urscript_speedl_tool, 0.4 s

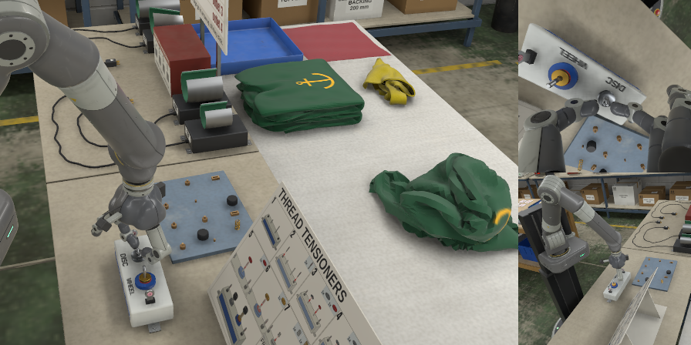R -205 939 992, -4 100 4, -75 -6 66, 17, tips 0 -21 158, 30 109 169, 0 19 158, -30 109 169. Base. Camera 1872, 3 59 81, 100 -5 0

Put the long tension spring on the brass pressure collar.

speedl(in_tool([-0.060, -0.013, -0.035, 0.00, 0.00, 0.08]), a=5)
rq_move(223)
set_thumb([0.000, -0.003, 0.000])
set_index([0.000, 0.016, -0.013])
set_middle([0.000, 0.003, 0.002])
set_ring([0.000, 0.021, -0.014])
set_base([0.000, 0.000, 0.000])
